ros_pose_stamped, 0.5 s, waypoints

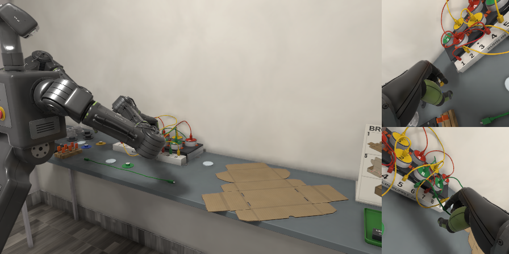R 467 -231 946, 12 -21 -97, 97 -19 16, 10, tips 15 30 124, 16 65 125, 6 44 74, -10 40 66, -21 39 59. L 459 110 942, 2 23 -97, -100 -2 -2, 9, tips 15 -30 124, 15 -64 125, 7 -44 74, -10 -40 66, -21 -39 60. Base. Camera -522 -1027 1339, 83 49 -26, 51 -86 0
right_pose: {position: {x: 0.4671, y: -0.2312, z: 0.9455}, orientation: {x: 0.772, y: 0.624, z: -0.021, w: 0.119}}
right_gripper: {position: 0.0096}
right_thumb: {thumb_x: 0.0150, thumb_y: 0.0296, thumb_z: 0.1244}
right_index: {index_x: 0.0156, index_y: 0.0646, index_z: 0.1251}
right_middle: {middle_x: 0.0063, middle_y: 0.0439, middle_z: 0.0741}
right_ring: {ring_x: -0.0103, ring_y: 0.0398, ring_z: 0.0659}
right_little: {little_x: -0.0212, little_y: 0.0393, little_z: 0.0591}
left_pose: {position: {x: 0.4587, y: 0.1097, z: 0.9416}, orientation: {x: -0.710, y: 0.695, z: 0.074, w: 0.089}}
left_gripper: {position: 0.0091}
left_thumb: {thumb_x: 0.0149, thumb_y: -0.0297, thumb_z: 0.1242}
left_index: {index_x: 0.0151, index_y: -0.0641, index_z: 0.1251}
left_middle: {middle_x: 0.0066, middle_y: -0.0436, middle_z: 0.0738}
left_ring: {ring_x: -0.0101, ring_y: -0.0399, ring_z: 0.0663}
left_little: {little_x: -0.0211, little_y: -0.0390, little_z: 0.0595}
base: {forward: 0.0000, left: 0.0000, turn_left: 0.000}

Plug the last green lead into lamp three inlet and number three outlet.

right_pose: {position: {x: 0.3806, y: -0.3851, z: 0.8774}, orientation: {x: 0.664, y: 0.666, z: -0.218, w: 0.260}}
right_gripper: {position: 0.0098}
right_thumb: {thumb_x: 0.0153, thumb_y: 0.0295, thumb_z: 0.1241}
right_index: {index_x: 0.0147, index_y: 0.0632, index_z: 0.1255}
right_middle: {middle_x: 0.0062, middle_y: 0.0441, middle_z: 0.0739}
right_ring: {ring_x: -0.0104, ring_y: 0.0398, ring_z: 0.0658}
right_little: {little_x: -0.0215, little_y: 0.0394, little_z: 0.0585}
left_pose: {position: {x: 0.3684, y: 0.1062, z: 0.8660}, orientation: {x: -0.671, y: 0.657, z: 0.238, w: 0.249}}
left_gripper: {position: 0.0089}
left_thumb: {thumb_x: 0.0149, thumb_y: -0.0299, thumb_z: 0.1242}
left_index: {index_x: 0.0145, index_y: -0.0644, index_z: 0.1250}
left_middle: {middle_x: 0.0065, middle_y: -0.0437, middle_z: 0.0740}
left_ring: {ring_x: -0.0103, ring_y: -0.0401, ring_z: 0.0657}
left_little: {little_x: -0.0209, little_y: -0.0392, little_z: 0.0601}
base: {forward: 0.0002, left: 0.0002, turn_left: 0.000}
